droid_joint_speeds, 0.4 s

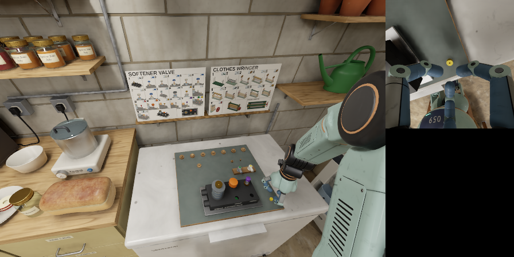R joints 31 23 123 7 28 108, 334 -207 59, 0 0 -100, -82 -58 0, 25, tips 0 -20 133, 18 10 133, -18 10 132. Torso joints 291. Base. Camera 56 197 704, 77 -12 -63, -15 -99 0

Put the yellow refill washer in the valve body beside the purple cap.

[-0.01, 0.14, 0.01, 0.04, -0.14, -0.03, 0.83, 0.000, 0.000, 0.000, 0.000, 0.000, 0.000, 0.000, 0.000, 0.000, 0.000, 0.000, 0.000, 0.000]
